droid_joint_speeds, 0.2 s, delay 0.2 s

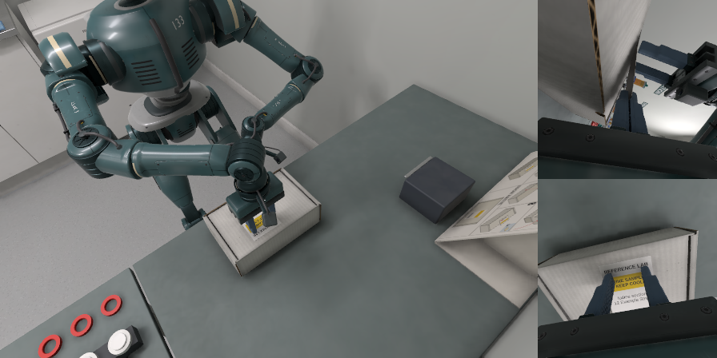R joints 86 8 -86 55 -95 91 48, 576 -46 97, -1 0 -100, -1 -100 0, 40. L joints 42 33 -76 113 -24 -34 -9, 490 -35 96, 75 -65 -14, 18 -1 98, 0. Torso joints 330. Base. Camera 930 -199 701, -56 30 -77, 59 80 -11

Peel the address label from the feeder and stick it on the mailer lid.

[-0.01, -0.01, 0.00, -0.01, 0.00, -0.01, 0.00, 0.63, 0.00, 0.00, 0.00, 0.00, 0.00, 0.00, 0.00, 1.00, -0.001, 0.000, 0.000, 0.00]
